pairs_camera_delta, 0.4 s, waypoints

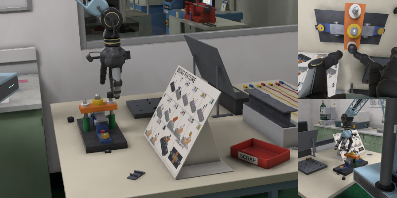R -128 -30 1820, 4 96 27, -24 -26 94, 32, tips 0 -26 176, 30 125 157, 0 29 179, -30 124 157. Base. Camera 642, -4 -96 -27

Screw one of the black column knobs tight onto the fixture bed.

position x=-23 y=-4 z=+20 rotation rx=-0.2 ry=+0.1 rz=-0.2 grip=-5 thumb thumb_x=+0 thumb_y=+0 thumb_z=+0 index index_x=+0 index_y=-1 index_z=+1 middle middle_x=+0 middle_y=-5 middle_z=-1 ring ring_x=+0 ring_y=+0 ring_z=+0 | base forward=+0 left=+0 turn_left=-0.1
